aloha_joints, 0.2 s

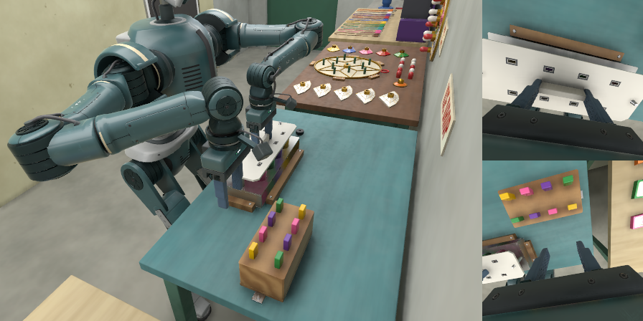R joints 94 75 -83 116 -84 99 -138, 382 -340 195, 0 0 -100, 0 -100 0, 53. L joints 92 15 -98 118 88 -83 101, 312 -4 110, 1 0 -100, -3 -100 0, 80. Torso joints 371. Base. Camera 645 -785 627, -38 73 -57, 90 43 -5
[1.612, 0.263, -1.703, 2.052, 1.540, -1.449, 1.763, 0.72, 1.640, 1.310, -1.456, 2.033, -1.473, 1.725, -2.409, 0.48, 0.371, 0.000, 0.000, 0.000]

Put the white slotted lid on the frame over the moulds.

[1.615, 0.255, -1.708, 2.050, 1.541, -1.459, 1.769, 0.66, 1.640, 1.310, -1.456, 2.032, -1.472, 1.725, -2.409, 0.48, 0.371, 0.000, 0.000, 0.000]
